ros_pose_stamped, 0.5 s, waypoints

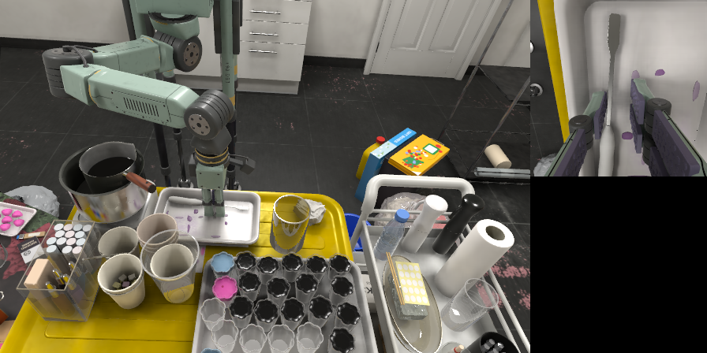R 711 158 874, -1 1 -100, 100 -2 -1, 23. Camera 1228 235 1480, -71 4 -70, 0 100 6
pose: {position: {x: 0.7110, y: 0.1579, z: 0.8737}, orientation: {x: -0.715, y: -0.699, z: 0.000, w: 0.004}}
gripper: {position: 0.0230}

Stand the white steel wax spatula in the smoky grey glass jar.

pose: {position: {x: 0.7129, y: 0.1581, z: 0.8733}, orientation: {x: -0.716, y: -0.698, z: 0.000, w: 0.004}}
gripper: {position: 0.0301}
